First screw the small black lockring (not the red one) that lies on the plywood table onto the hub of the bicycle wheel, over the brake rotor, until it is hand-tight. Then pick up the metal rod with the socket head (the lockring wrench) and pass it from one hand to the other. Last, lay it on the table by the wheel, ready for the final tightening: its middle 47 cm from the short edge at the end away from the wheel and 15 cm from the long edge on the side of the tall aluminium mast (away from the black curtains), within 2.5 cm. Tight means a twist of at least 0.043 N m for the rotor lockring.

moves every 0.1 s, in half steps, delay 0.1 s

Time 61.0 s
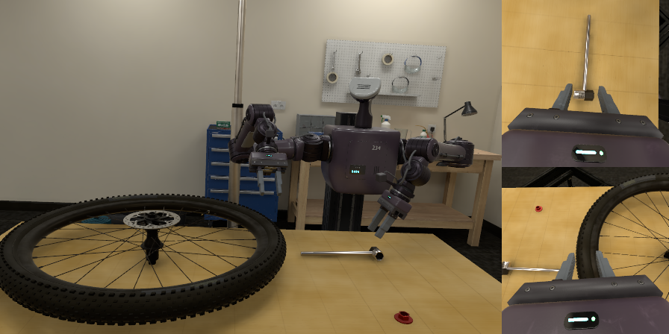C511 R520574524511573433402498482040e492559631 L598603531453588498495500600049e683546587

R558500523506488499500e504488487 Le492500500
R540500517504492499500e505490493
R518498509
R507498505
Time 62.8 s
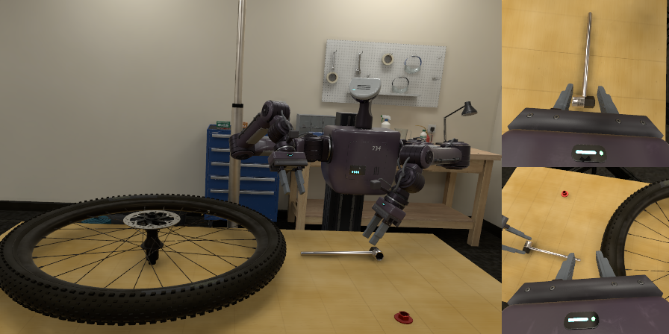C511 R536575531522577440408496461040e493555629 L593610531453588497494500600046e680548586

R536500517500466508500e502490498 L486550501
R536498519500464510500 L492538502
R534498518498466509500 L496526503
R521500514499480504500 L501512504
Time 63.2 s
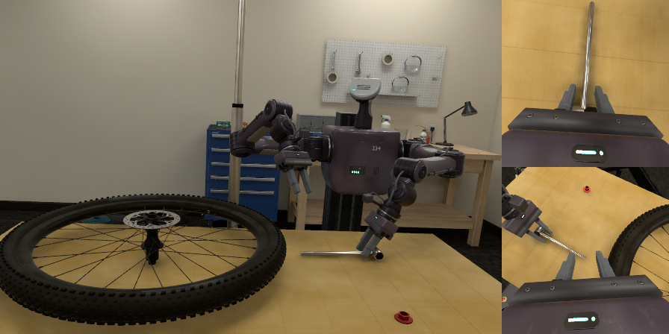C511 R544575534531579447422489439040e493553629 L590620530453588497493500600036e675555586

R505498507500494502500e502494498
hold
L502498502500500500464
hold
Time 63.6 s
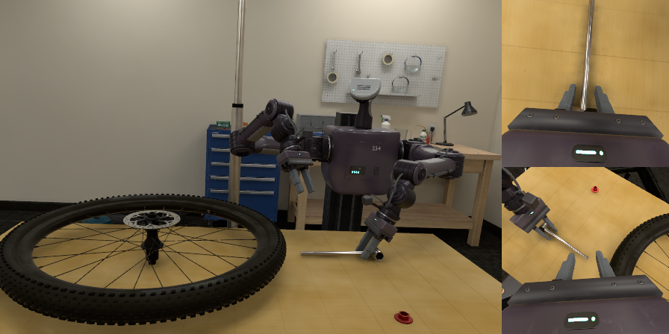C511 R545575535533579448426488434040e493552629 L590621530453588497493500600036e675556586

hold
hold
hold
hold
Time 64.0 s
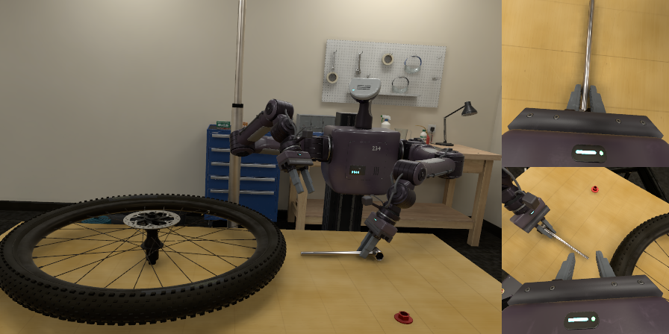C511 R545575535533579448425488434040e493552629 L590622530453588497493500600013e675556586

hold
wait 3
R516498511499484504500 L503484504
R532498518500468508500 L503468504498500500500
R537498521498464511500e506484489 L501452506496502501500
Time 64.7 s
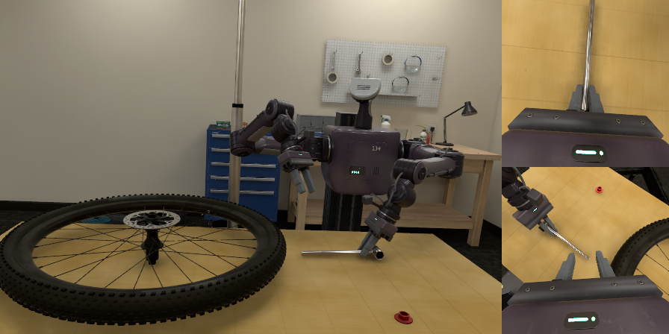C511 R548575537536580453434486426040e493552628 L590619530454588497493500600012e675554586

R535498522498464511500e506478491 L506444509496504501500
R533498524500464510500e506480489 L509440513490508502500
R533500522500464510500e509474486 L511444516486510503500
R534500520498464511500e509474486 L514454520484512501500
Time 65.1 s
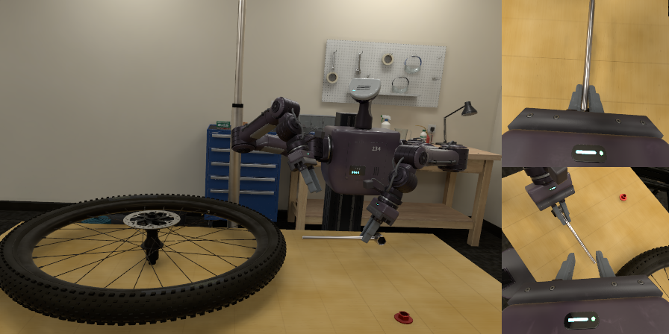C511 R555575541542583463459481411040e495547627 L591607532453588493499507600012e680549586

R534502520498464509500e511474486 L514462522482514502500
R538512519500464508500e515474481 L512470520484512503500
R543524514500468508500e516478477 L509474517486510503500
R543544502499480506500e513484481 L508478511490508502500
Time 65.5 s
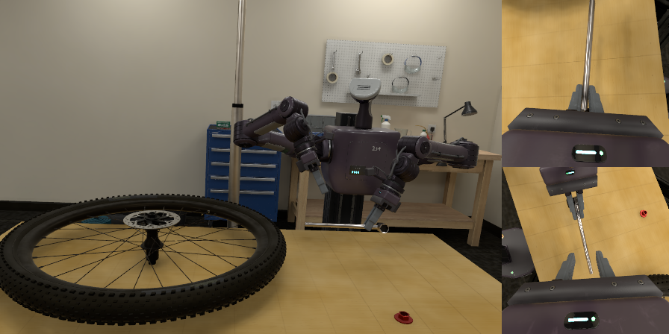C511 R564579544544586474485478404040e497542623 L593601536452586487508520598012e688546588

R539556490498490502500e511494482 L506484509494504501500
R529548490 L503490506496502501500
R519534494500500500500
R510516498
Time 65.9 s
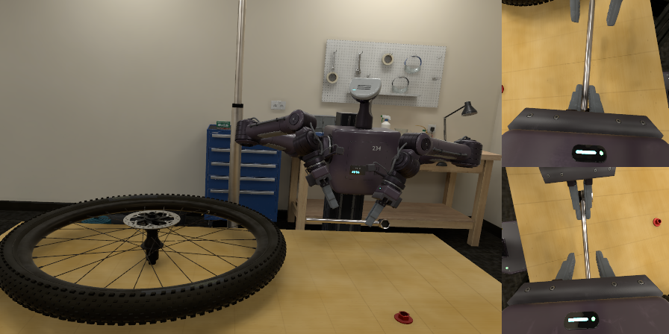C511 R570589542545586476490478403040e498542621 L594599537451586485510523597012e690546588

R504502501
hold
hold
R508508498
R515522495
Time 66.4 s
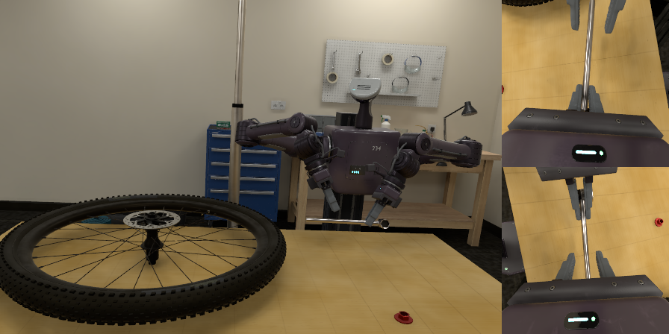C511 R571591541545586475490477403040e499542620 L594599537451586485510523597012e690546588

R519532492
R521534492
R517528495
R514518497
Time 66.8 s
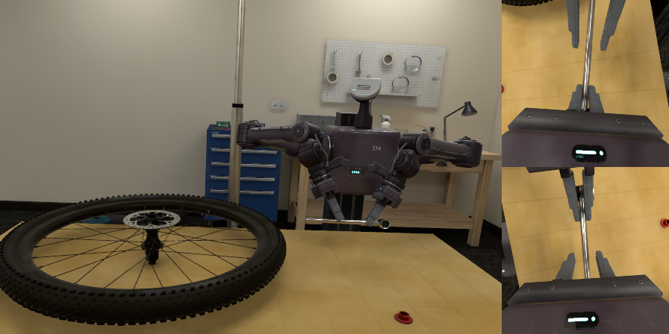C511 R575598539545586475490478403040e500543617 L594599537451586485510523597012e690546588

R508510500
hold
hold
R500498502500500500460
hold
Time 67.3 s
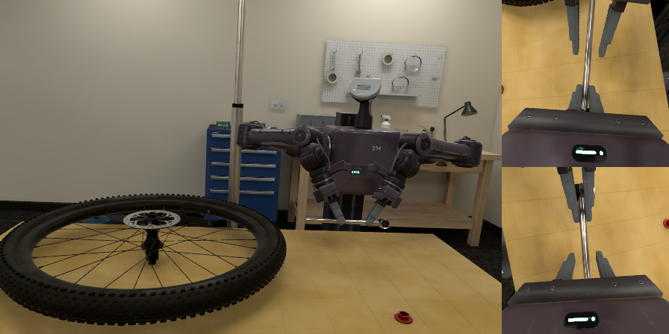C511 R575599539545586475490478403040e500544616 L594599537451586485510523597012e690546588

hold
hold
R503496504
L503496504
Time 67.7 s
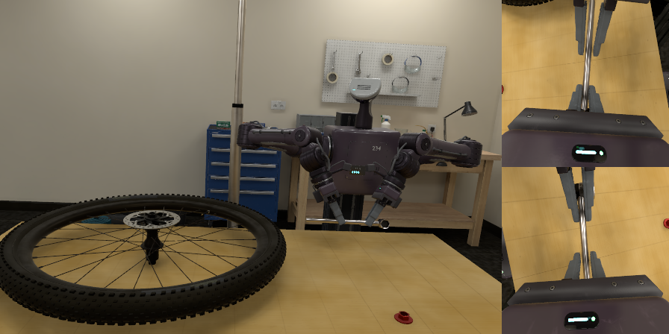C511 R575599539545586476490478403012e500544616 L594599537451586485510523597012e690546588

hold
hold
L500500502500500500533
hold
hold
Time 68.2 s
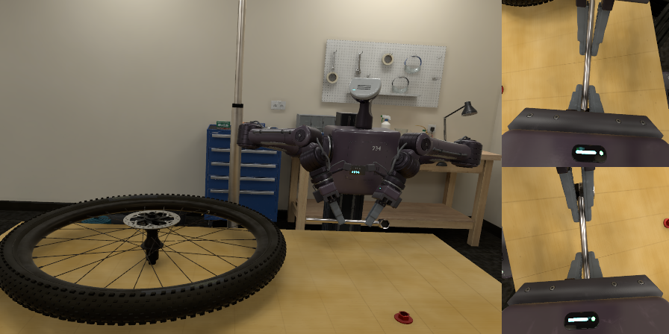C511 R575599539544586476490478403012e500544616 L594599537451586485510522597012e690546588

R503496504 L503498504
hold
hold
L505496503
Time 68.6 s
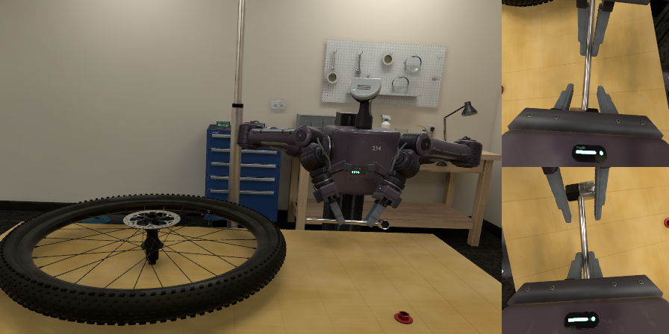C511 R575600539544587476490478403012e501543616 L594599537451586485510522597045e690546588

L513478506
L524460509500498500506
L540448515500490502500
R503496504 L553446518503482504509
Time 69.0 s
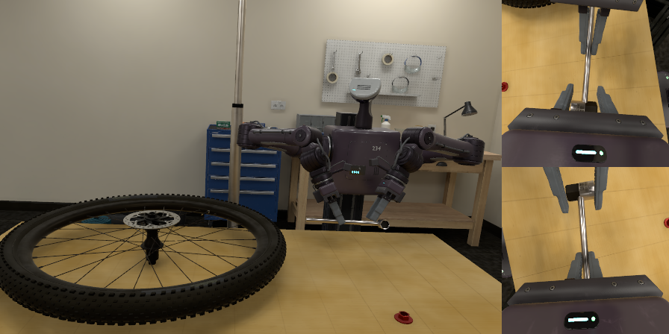C511 R575600539544586476490478403012e501543616 L597593538451586484509522597045e692544589

R499500504502504498500 L556460515505476503500e544482518
R491504508504510497500 L552476514507470503500e543480520
R484508511504514497500 L548484515507466505500e538486519
R480510512506518497500 L548486517507466505505e541490521
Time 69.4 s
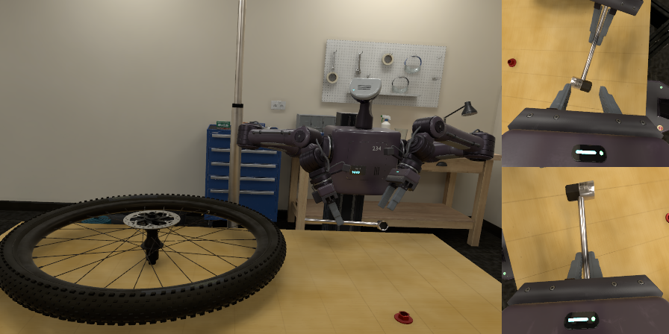C511 R573601540543587475483480403012e499545618 L610585541453585477484518597054e706539594

R478514514507522495500 L550486517507466505500e537484523
R477516517507524495500 L550486515507466505503e536480526
R473518518509524496500 L550486515507466505500e531486524
R473518518509526496500 L550484517507466505500e529486525
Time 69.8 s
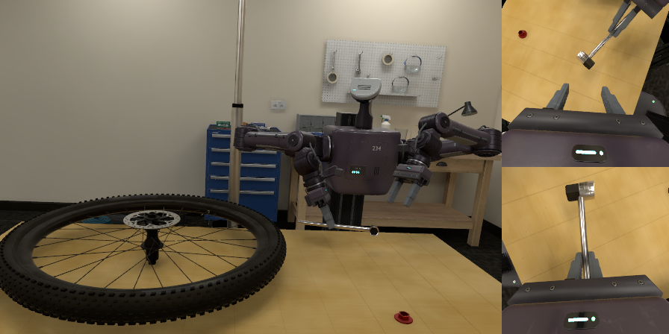C511 R568605542541587473468486406012e497547622 L620583544457585470462513591062e713536599

R473518518507526495500 L550486517507466503500e528480527
R473518518507526495500 L550486517507468503505e526476530
R471518518509526496500 L550486517507468505500e526484528
R473518518509526496500 L550486515507466505500e523486526
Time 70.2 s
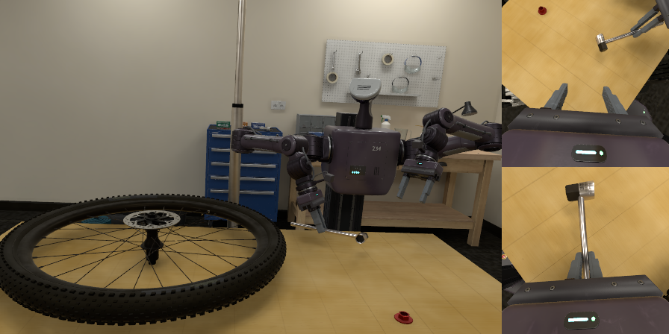C511 R561610546537588471449493414012e494550627 L630580547463585464439507579067e720532606

R476524515507524495500 L547486513507468505500e518480527
R480528514505518495500 L542488514507474503503e516478528
R488530511504510497500 L531490512504480501500e510482520
R497528505 L522494508502486502500e505486513
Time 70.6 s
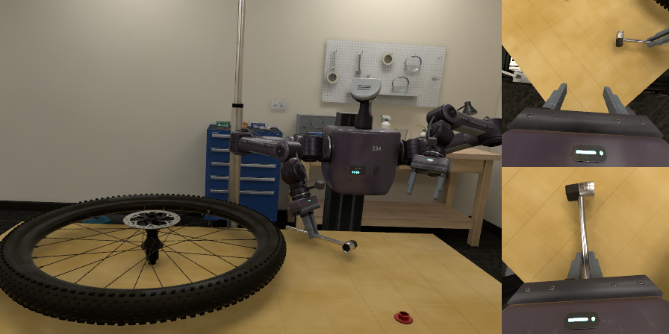C511 R556618549534589471435500424012e492553632 L640577550469586460422501562070e726527614

R502522502 L513498504
R502514502 L505498503500498500500
hold
hold
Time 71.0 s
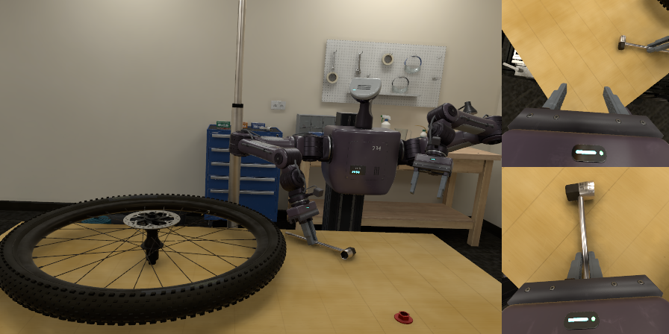C511 R556622549535589470435500424012e492554632 L642577550470587460419500559070e726526615

hold
R502498502
R502498502500500500524
hold
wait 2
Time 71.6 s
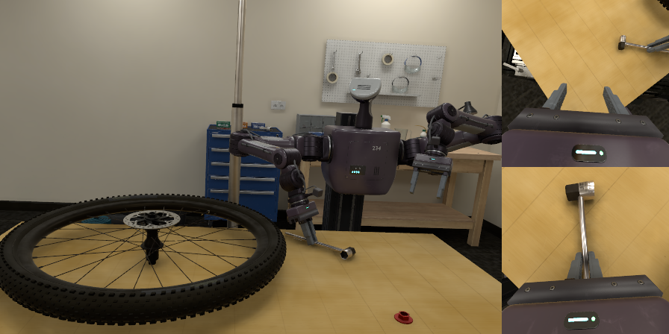C511 R556622549535589470435500424019e492554632 L642577550470587460419500559070e726526615

hold
hold
R500494502
R501480504
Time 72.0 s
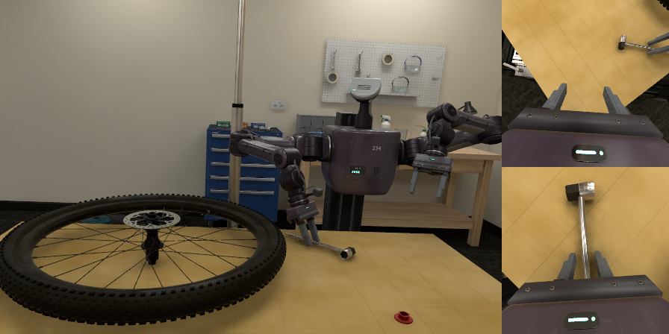C511 R556621549535589471435500424036e492554632 L642577550470587460419500559070e726526615

R499462504
R497444505498502500500
R496432503498506500511
R493426495498512498500
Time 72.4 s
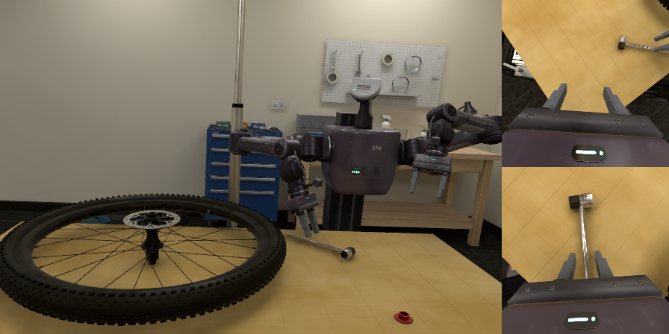C511 R555612549535589469434500425036e492553633 L642577550470587460419500559070e726526615

R492424489498518498520
R492428489498520498500
R494436489497518496504
R494450491497514496500
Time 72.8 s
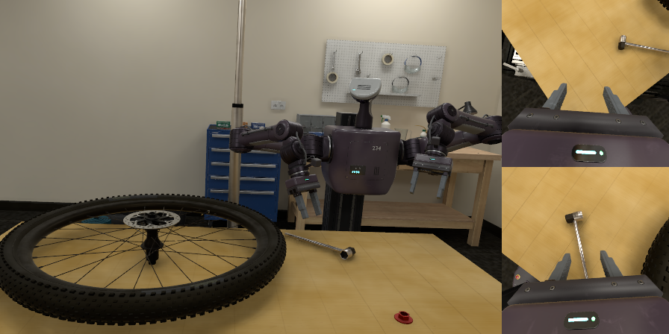C511 R553594546532587462424500436059e492550633 L642577550470587460419500559070e726526615

R497466494500510498500
R500482498500506500500
hold
hold
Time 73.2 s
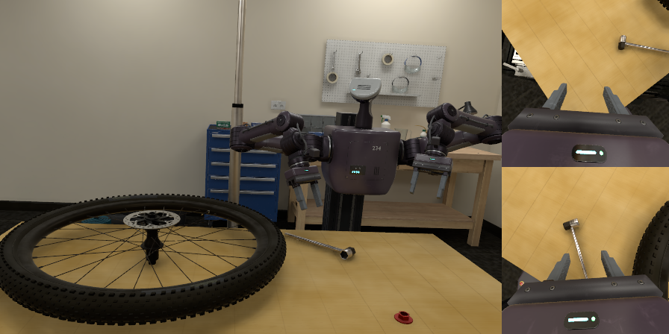C511 R552590545530587460420500440059e492549632 L642577550470587460419500559070e726526615

hold
hold
hold
hold
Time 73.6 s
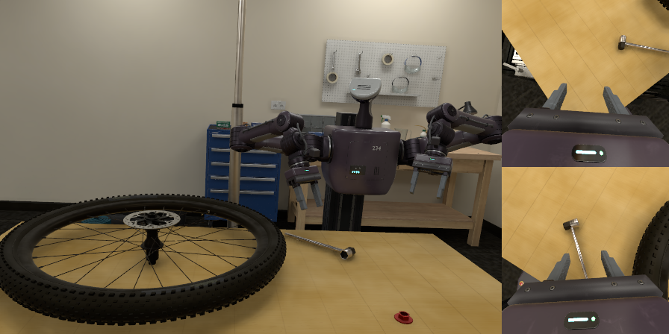C511 R552590545530587460420500439059e492549632 L642577550470587460419500559070e726526615

hold
hold
hold
hold
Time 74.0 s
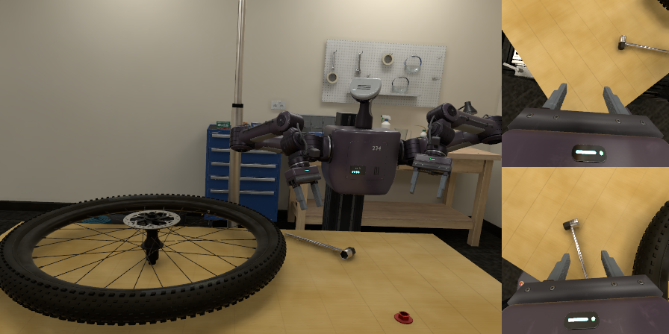C511 R552590545530587460420500439059e492549632 L642577550470587460419500559070e726526615

done
